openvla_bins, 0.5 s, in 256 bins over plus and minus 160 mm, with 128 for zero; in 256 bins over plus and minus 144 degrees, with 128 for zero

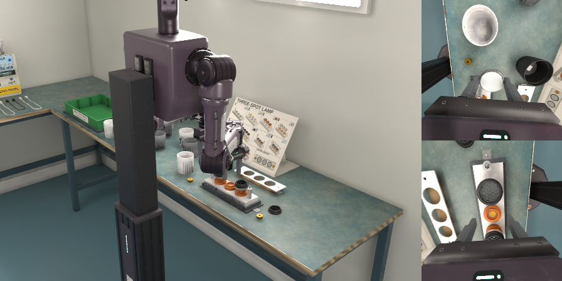R 90 142 1962, 0 92 40, -76 26 -59, 69. L -22 48 2116, 0 92 39, 76 -25 60, 55. Base. Camera 1018, 0 -92 -40

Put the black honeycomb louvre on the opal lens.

191 131 83 128 128 128 169 168 144 64 128 128 128 108 128 128 128
